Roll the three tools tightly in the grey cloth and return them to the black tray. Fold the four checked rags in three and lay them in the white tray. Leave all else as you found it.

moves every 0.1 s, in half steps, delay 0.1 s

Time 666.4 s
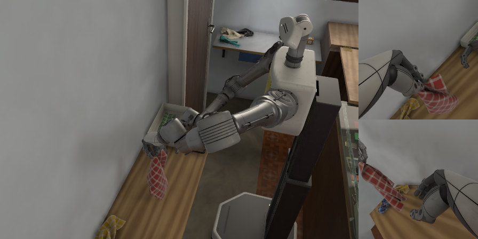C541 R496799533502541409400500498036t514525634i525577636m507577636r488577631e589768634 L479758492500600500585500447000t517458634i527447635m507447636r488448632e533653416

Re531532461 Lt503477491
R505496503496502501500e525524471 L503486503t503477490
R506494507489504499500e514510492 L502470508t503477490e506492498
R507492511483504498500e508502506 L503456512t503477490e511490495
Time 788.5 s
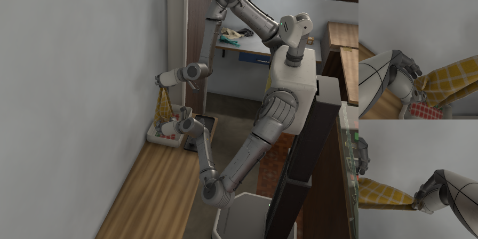C541 R484723574471561573407499463000t517543635i524554636m508553636r488552632e555622594 L488771561489542590592469525042t514479634i525420635m507420635r488420631e544761441

Rt503528488 L500508523e491502521
Rt503528488 L502508516
Rt503528488 L503506512
Rt503528488
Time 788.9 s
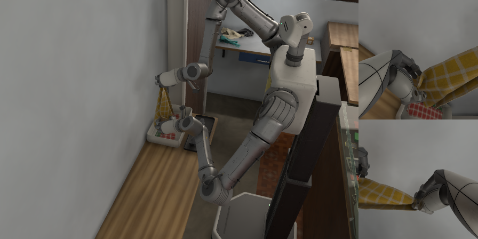C541 R484723574471561573407499463000t517543635i524554636m508553636r488552632e555622593 L488774565489542590592469525042t514479634i525420635m507420635r488420631e544762445

Rt503528488 L503498503
Rt503528488
Rt503528488
Rt503528488 Lt500498500i500501500m500502500r500501500
Rt503528488 Lt501495500i500505500m500505500r500505500
Rt503528488 L501498502m500505500
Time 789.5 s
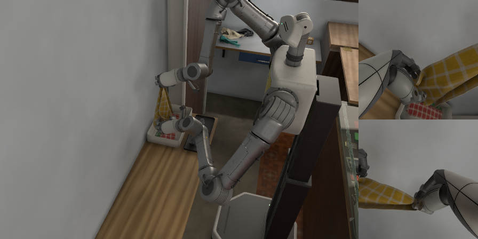C541 R484723574471561573407499463000t517543635i524554636m508553636r488552632e555622593 L488774566489542590592469525042t514478634i525421635m507420635r488420631e544762446

Rt503528488 L499498502t501496500i500505500m500505500r500505500
Rt503528488 Lt501496500i500505500m500505500r500505500
Rt503528488 L501496502i500505500m500505500r500505500
Rt503528488 Lt501496500i500505500m500505500r500505500
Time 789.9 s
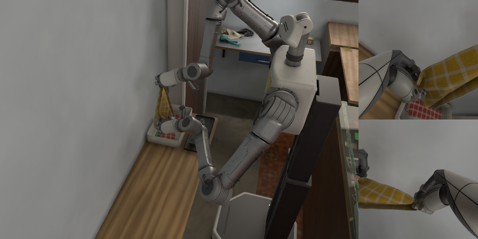C541 R484723574471561573407499463000t517543635i524554636m508553636r488552632e555622594 L487774566489542590592469525029t515473634i525427635m507427635r488426631e543762446

Rt503528488 Lt501496500i500505500m500505500r500505500
Rt503528488 Lt501496500i500505500m500505500r500505500
Rt503528488 Lt501496500i500505500m500505500r500505500
Rt503528488 Lt501496500i500505500m500505500r500505500
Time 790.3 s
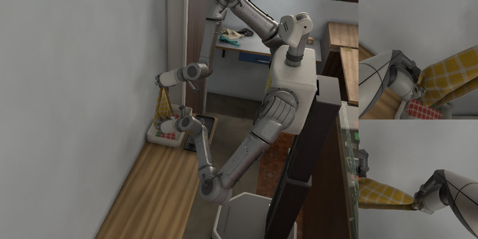C541 R484723574471561573407499463000t517543635i524554636m508553636r488552632e555622594 L487774566489542590592469525018t515468634i525434635m506434635r488433631e543762446

Rt503528488 Lt501496500i500505500m500505500r500505500
Rt503528488 Lt501496500i500505500m500506500r500505500
Rt503528488 Lt501496500i500505500m500506500r500505500
Rt503528488 Lt501496501i500506500m500506500r500505500
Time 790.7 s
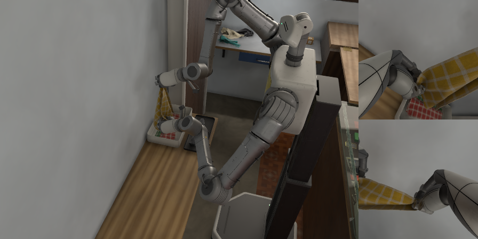C541 R484723574471561573407499463000t517543635i524554636m508553636r488552632e555622594 L487774566489542590592469525007t516463634i525440636m507440636r489439631e543762446

Rt503528488 Lt501496500i500506499m500506499r500505500
Rt503528488 Lt501495500i500506499m500505500r500505500
Rt503528488 Lt501494500r500505500
Rt503528488 Lm500503499r500503500
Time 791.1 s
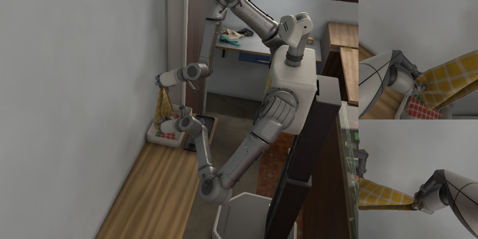C541 R484723574471561573407499463000t517543635i524554636m508553636r488552632e555622594 L487774566489542590592469525000t517460635i525445636m507446636r489446632e543762446

Rt503528488 Lt501492498i498504499m500504498
Rt503528488 Lt502481493i497511496m499507496
Rt503528488 Lt503472488i496516493m499510494
Rt503528488 Lt504469487i495516493
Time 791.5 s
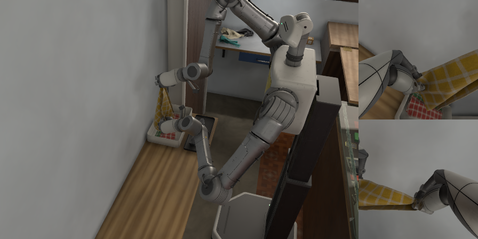C541 R484723574471561573407499463000t517543635i524554636m508553636r488552632e555622594 L487774566489542590592469525000t517460636i525446636m507447637r489449632e543762446

Rt503528488 Lt504470487i493514494
Rt503528488 Lt504471487
Rt503528488 Lt503471487
Rt503528488 Lt503471487
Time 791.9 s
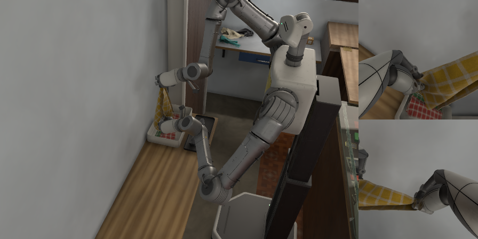C541 R484723574471561573407499463000t517543635i524554636m508553636r488552632e555622594 L487774566489542590592469525000t517458635i529449635m508448636r489449632e543762446

Rt503528488 Lt503471487
Rt503528488 Lt503471487
Rt503528488 Lt503471487
Rt503528488 Lt503471488
Rt503528488 Lt503471488
Rt503528488 Lt503471487
Rt503528488 Lt503471487
Rt503528488 Lt503471487
Rt503528488 Lt503471487
Rt503528488 Lt503471487
Rt503528488 Lt503471487
Rt503528488 Lt503471487
Rt503528488 Lt503471487
Rt503528488 Lt503471487
Rt503528488 Lt503471487
Rt503528488 Lt503471487
Rt503528488 Lt503471487
Rt503528488 Lt503471487
Rt503528488 Lt503471487
Rt503528488 Lt503471487
Rt503528488 Lt503471487
Rt503528488 Lt503471487
Rt503528488 Lt503471487
Rt503528488 Lt503471487
Rt503528488 Lt503471487
Rt503528488 Lt503471487
Rt503528488 Lt503471487
Rt503528488 Lt503471487
Rt503528488 Lt503471487
Rt503528488 Lt503471487
Rt503528488 Lt503471487
R503500503498500499500t503528488 L502498499498502499500t503471487
R501500510493504498500t503528488e495510528 L502496493493504498500t503471487
R499500519486506495500t503528488e492514556 L503492489487508497500t503471487
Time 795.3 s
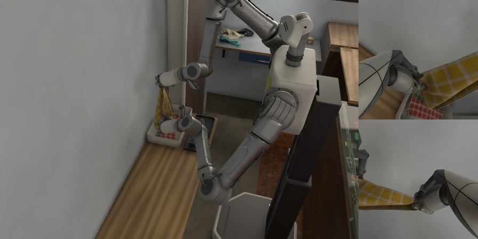C541 R484724574471563572407500463000t517543635i524554636m508553636r488552632e555622594 L487774566490543590592469525000t517458635i529449635m508448636r489449632e543762446

R496502530477510492500t503528488e494518578 L504488482481514497500t503471487
R494504541473514491500t503528488e499518583 L506484482474518496500t503471487
R497508542471514491500t503528488e504518578 L506484482472520497500t503471488
R501512541469514494500t503528488e507516575 L504482482473520499500t503471488
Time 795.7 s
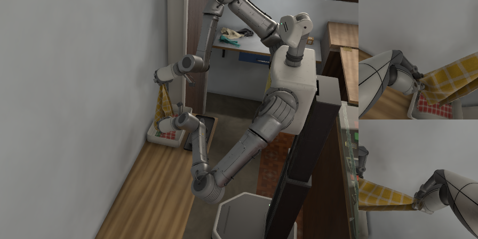C541 R483725581481576563404500472000t517543635i524554636m508553636r488552632e554624609 L488772562500556583593471520000t517458635i529449635m508448636r489449632e534752441

R503514543469512494500t503528488e509520574 L504480484471520501500t503471488
R505516544469512494500t503528488 L505478486469520502500t503472488
R506518546470514496500t503528488 L504476493469520502500t503472488i492513494
R508522547470514497500t503528488 L501476498470520504500t503472488
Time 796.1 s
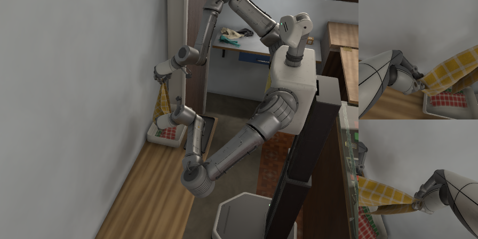C541 R484729589491589545402499481000t517543635i524554636m508553636r488552632e557628625 L488769557510573568596475512000t517457635i529448635m508448636r489449632e524738439

R511526549471514499500t503528488 L501476502471520508500t503472488
R513528548471512499500t503528488 L502478506472518510500t503472488e460446527
R515530548473512501500t503528488 L503478510474518511500t503473488
R517530547476512502500t503528488e524542566 L502478514474516511500t503473488
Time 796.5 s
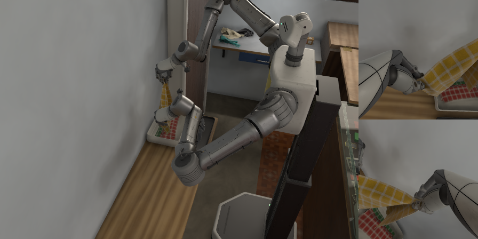C541 R486736598495597525400497492000t517543635i523554636m508553636r488552632e562636642 L488765557514586549598483503000t517456635i529448635m508448636r489449632e515726443

R520532544478510504500t503528488 L501480518474516513500t503473488
R521532542482508503500t503528488 L501480520477516514500t503473488
R521532542485508504500t503528488 L502484524479514516500t503473488
R521532542489508505500t503528488 L501484529480512518500t503473488
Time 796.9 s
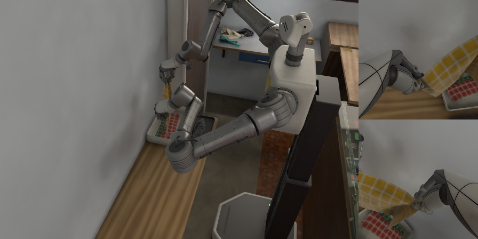C541 R489743607494599511400494500000t517543635i523554636m508553636r488552632e568645657 L488761560509594532599493493000t517456635i529448635m508447636r489449632e509718452

R523532541493506506500t503528488 L503488534482512519500t503473488
R521528542496504507500t503528488 L501490537487512520500t503473488
R518526543498504509500t503528488e525536533 L499492542489510520500t503473488e485490554
R516522545501504510500t503528488 L495496545491510519500t503473488e488492555
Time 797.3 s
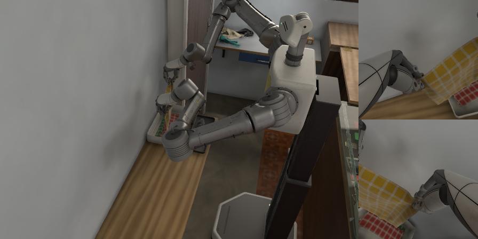C541 R493750617489599506401489504000t517543635i523554636m508553636r488552632e575655668 L487759568498598520599506484000t517456635i529448635m508447636r489449632e505715463

R511520549501504512500t503528488 L492498548495508520500t503473488e491498554
R507518550502502514500t503528488 L492498550497508519500t503473488
R505518548502502514500t503528488 L491498552498506517500t503473488
R505518548502502514500t503528488 L490502550498506517500t503473488
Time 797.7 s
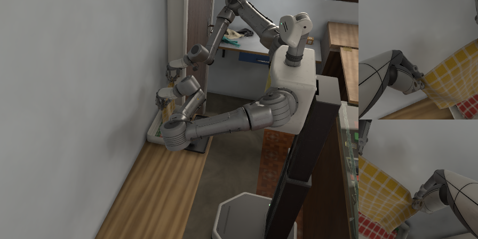C541 R495755628480598508402480506000t517543635i523554636m508553636r488552632e583662675 L485759579485598516596519477000t517456635i529448635m508447636r489449632e503714475

R502518547502502516500t503528488 L488504549499506519500t503473488
R500518546502502516500t503528488e526540520 L488506547501504518500t503473488e503504551
R497520544503502518500t503528488e524540519 L488510547503502520500t503473488
R493524543503502518500t503528488e521546517 L485516543503502520500t503473488
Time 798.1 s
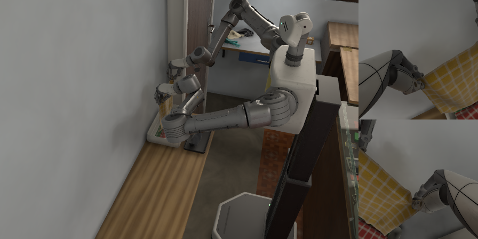C541 R494759639470595510405469507000t517543635i523554636m508553636r488552632e590671680 L481760590472595515592531474000t517456635i529448635m508447636r489449632e503715486

R489530538505500517500t503528488e514552513 L485526537505502519500t503473488
R486536533505500517500t503528488e504554507 L485534531507502519500t503473488
R486540524505498517500t503528488e496556501 L486542524507502517500t503473488
R486540518506498513500t503528488 L486542516506500513500t503473488
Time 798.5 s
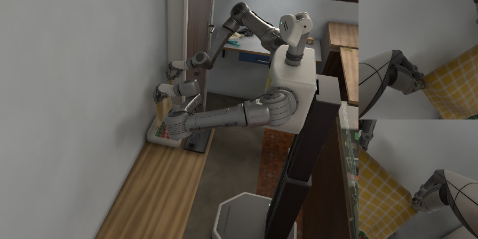C541 R491766647458590513410457507000t517543635i523554636m508553636r488552632e594681683 L477767599459589519586544474000t517456635i529448635m508447636r489449632e505719495

R490532511504498509500t503529488 L489536507504500509500t503473488
R495520503502498508500t503529488 L494524502t503473488
R499510498t503529488 L499512498t503473488
Rt503528488 L501502496501500502500t503473488
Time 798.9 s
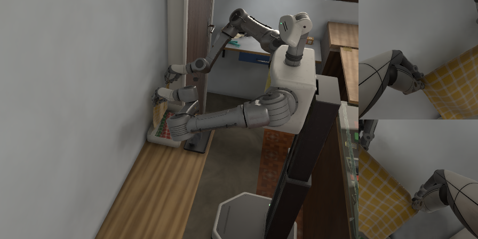C541 R488773650452586514413451504000t517543635i523554636m508553636r488552632e593690683 L474774602455587520583549475000t517456635i529448635m508447636r489449632e508725498

Rt503528488 Lt503473488
Rt503528488 Lt503473488
Rt503528488 Lt503473488
Rt503528488 Lt503473488
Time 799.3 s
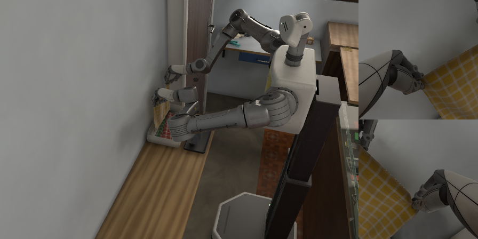C541 R489773650452586514413451504000t517543635i523554636m508553636r488552632e593690683 L474774601454586520583550475000t517456635i529448635m508447636r489449632e508726498

R501496496t503528488 L501498496t503473488
R500496494t503528488 L500498494t503473488
Rt503528488 Lt503473488
Rt503528488 Lt503473488
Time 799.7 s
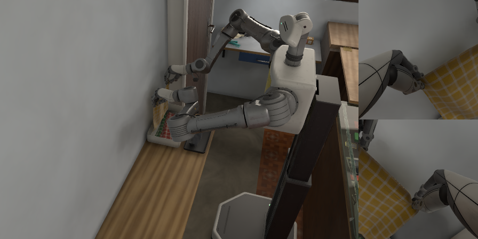C541 R488773650452586514413451504000t517543635i523554636m508553636r488552632e593690683 L474774601454587520583550475000t517456635i529448635m508447636r489449632e508726498

Rt503528488 Lt503473488
Rt503528488 Lt503473488
Rt503528488 Lt503473488
Rt503528488 Lt503473488
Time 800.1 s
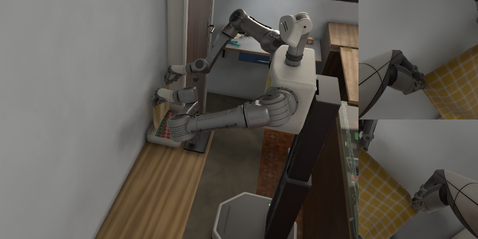C541 R488773650452586514413451504000t517543635i523554636m508553636r488552632e593690683 L474774601454587520583550475000t517456635i529448635m508447636r489449632e508726498

Rt503528488 Lt503473488
Rt503528488 Lt503473488
Rt503528488 Lt503473488
Rt503528488 Lt503473488
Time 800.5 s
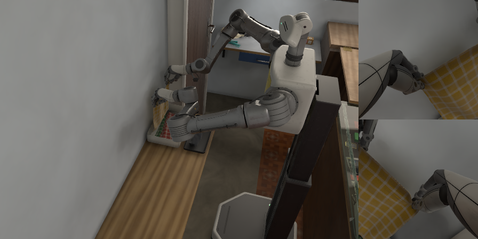C541 R488773650452586514413451504000t517543635i523554636m508553636r488552632e593690683 L474774601454587520583550475000t517456635i529448635m508447636r489449632e508726498

Rt503528488 Lt503473488
Rt503528488 Lt503473488
R503500497t503528488 L503498497t503473488
R501502498t503528488 L505500497t503473488
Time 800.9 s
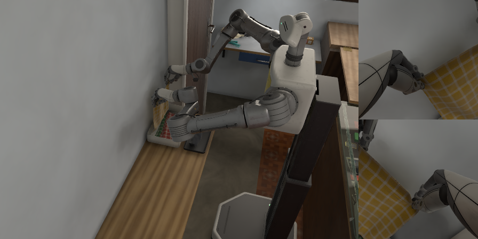C541 R488773650452586514413451504000t517543635i523554636m508553636r488552632e593690683 L474774601454587520583550475000t517456635i529448635m508447636r489449632e508726498

R501504498t503528488 L507504496t503473488
R501506498t503528488 L509506496t503473488
R501508498t503528488 L509508494t503473488
R499510496t503528488 L509508494t503473488
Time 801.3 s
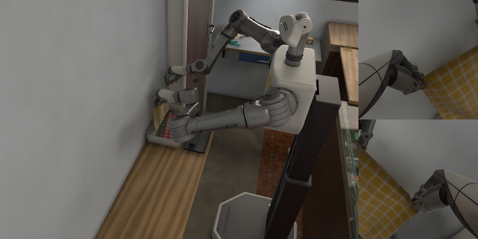C541 R488774650452586514413451504000t517543635i523554636m508553636r488552632e593691683 L475775601454587520583550475000t517456635i529448635m508447636r489449632e508726497

R501508496t503528488 L509508496t503473488
R503508495t503528488 L507508496t503473488
R505508497t503528488 L507508496t503473488
R505508497t503528488 L509508496t503473488e503504503
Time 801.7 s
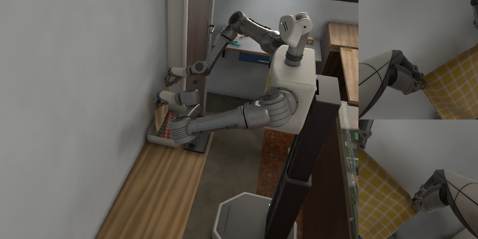C541 R488777650452586514413451504000t517543635i523554636m508553636r488552632e592693683 L477777600454586520583550475000t517456635i529448635m508447636r489449632e509728497

R505508497t503528488 L511510495t503473488e503502503
R509510496t503528488 L513512494t503473488e503506503
R513512494t503528488 L513514494t503473488e505510503
R517516493t503528488 L515514494t503473488e507512502
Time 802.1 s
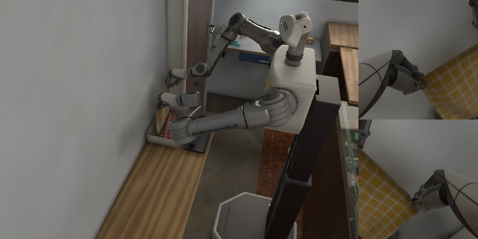C541 R490780649452586514413451504000t517543635i523554636m508553636r488552632e592695683 L479780600454587520583550475000t517456635i529448635m508447636r489449632e510729497

R517518493t503528488 L519516493t503473488e507512502
R519518493t503528488 L520520491t503473488
R523520492t503528488e497516497 L522522490t503473488
R524524489t503528488e497516497 L525524491t503473488
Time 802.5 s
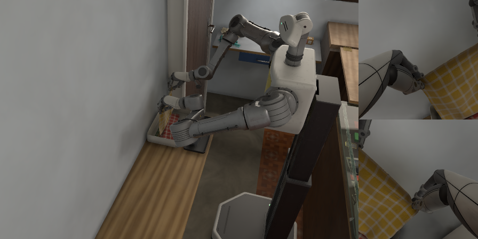C541 R494785648452586514413451504000t517543635i523554636m508553636r488552632e593698683 L483785598454587520583550475000t517456635i529448635m508447636r489449632e512733497

R526526489t503528488e499516498 L525526491t503473488
R527526491t503528488 L524526489t503473488
R525522491t503528488 L525522491t503473488
R522520490t503528488 L523520492t503473488
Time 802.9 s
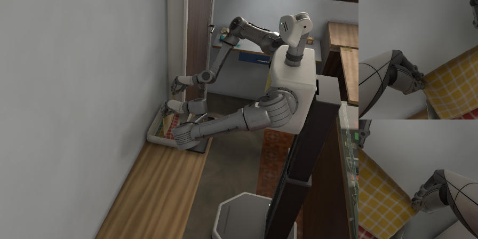C541 R499790647452586514413451504000t517543635i523554636m508553636r488552632e594701683 L488791597454586520583550475000t517456635i529448635m508447636r489449632e513737497

R518516491t503528488 L520518491t503473488
R515512494t503528488 L515512494t503473488
R509506496t503528488 L509506496t503473488
Rt503528488 Lt503473488
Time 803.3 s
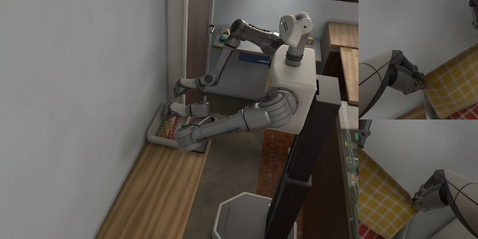C541 R502794646452586514413451504000t517543635i523554636m508553636r488552632e595704683 L491794596454586520583550475000t517456635i529448635m508447636r489449632e515740496

Rt503528488 Lt503473488
Rt503528488 Lt503473488
Rt503528488 Lt503473488
Rt503528488 Lt503473488
Rt503528488 Lt503473488
Rt503528488 Lt503473488
Rt503528488 Lt503473488
R503500497t503528488 L503502497t503473488
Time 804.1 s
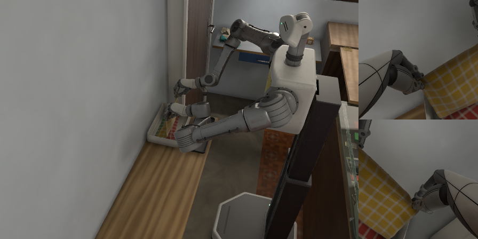C541 R502794646452586514413451504000t517543635i523554636m508553636r488552632e595704683 L491794596454587520583550475000t517456635i529448635m508447636r489449632e516740496

R507504496t503528488 L505504497t503473488e501498504
R507508496t503528488 L505508497t503473488e502500506
R507510496t503528488 L503510497t503473488e503504503
R503510497t503528488 L501512498t503473488e503506503
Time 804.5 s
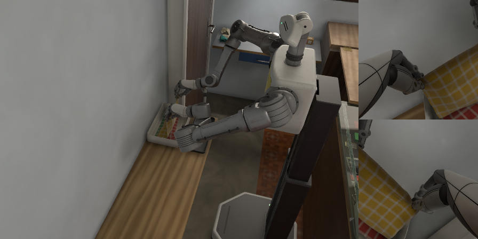C541 R503796645452586514413451504000t517543635i523554636m508553636r488552632e596705682 L492796596454586520583550475000t517456635i529448635m508447636r489449632e516740497

R498510499501500498500t503528488 L496512499501500498500t503473488e503502503
R491512498501498496500t503528488 L492512500501500496500t503473488
R487514499500498494500t503528488 L488512501498500494500t503473488
R486514502t503528488 L486514502t503473488
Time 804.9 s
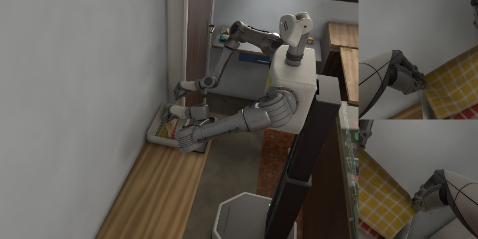C541 R502799645454587514412453503000t517543635i523554636m508553636r488552632e594707682 L491799596456588520584548475000t517456635i529448635m508447636r489449632e516741497

R486514502t503528488 L484514502t503473488
R484516502t503528488 L484516502t503473488
R482516503501498502500t503528488e480512489 L482516503501500502500t503473488
R482516503t503528488e482516488 L480516503t503473488
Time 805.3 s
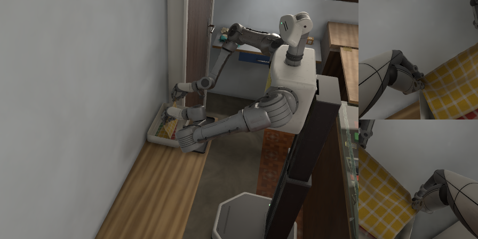C541 R498803647455588514411454503000t517543635i523554636m508553636r488552632e592709680 L487803597457588520585547475000t517456635i529448635m508447636r489449632e517742498

R480516501501500502500t503528488e484520488 L478516502501500502500t503473488
R478516504t503528488e484522486 L478516502t503473488
R480516503501500502500t503528488e484522486 L480516503503500503500t503473488
R484516500501500504500t503528488e486522485 L484516502t503473488
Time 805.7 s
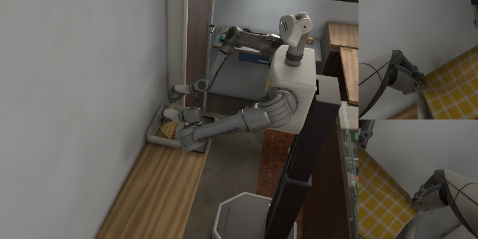C541 R493808648453587513412453502000t517543635i523554636m508553636r488552632e588714677 L481808599455587520584549476000t517456635i529448635m508447636r489449632e519743500

R488516501t503528488 L487518499501500502500t503473488
R490516501501502504500t503528488 L487518499501500504500t503473488
R490518501502500508500t503528488 L492520500502502508500t503473488
R491520498504500509500t503528488 L494520500503500510500t503473488
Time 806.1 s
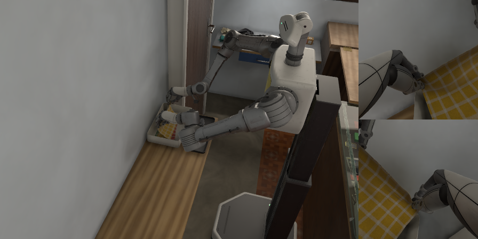C541 R490811649451586514413450502000t517543635i523554636m508553636r488552632e587717675 L478812599453586521583551476000t517456635i529448635m508447636r489449632e520745502

R496522499505500511500t503528488 L493520498503500512500t503473488
R498518499503500512500t503528488 L493518498503500512500t503473488e513512517
R497512497503500510500t503528488 L498514499504500507500t503473488
R499508498t503528488 L499506498503500505500t503473488
